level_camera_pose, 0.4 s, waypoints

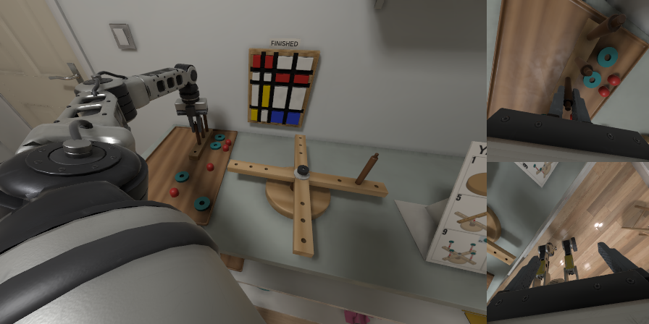R 361 205 -8, 0 100 0, 65 0 -76, 110. L -194 368 626, 0 100 0, 100 0 8, 15. Base. Head 49 41. Camera 474, 0 66 75, 100 0 0
R590551248500600500565500424110 L452592406500600500600500508015 B500500500 E500500

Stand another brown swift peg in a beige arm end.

L452584406500600500600500508000
